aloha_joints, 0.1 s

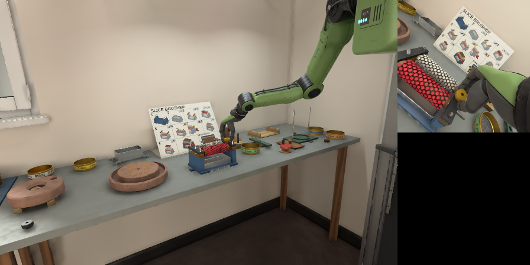R joints -7 37 92 -67 69, 413 -479 123, 1 -5 -100, 53 -85 5, 27, tips 14 27 124, 24 69 125, 6 69 125, -10 43 56. Torso joints 893. Base. Camera 627 600 438, -6 -97 -25, -100 8 -5
[-0.130, 0.654, 1.608, -1.176, 1.197, 0.28, 0.014, 0.027, 0.124, 0.024, 0.069, 0.125, 0.006, 0.069, 0.125, -0.010, 0.043, 0.056, 0.893, 0.000, 0.000, 0.000]

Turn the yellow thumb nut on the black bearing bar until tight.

[-0.171, 0.669, 1.623, -1.075, 1.123, 0.27, 0.014, 0.027, 0.124, 0.024, 0.067, 0.125, 0.006, 0.069, 0.125, -0.010, 0.042, 0.056, 0.893, 0.000, 0.000, 0.000]
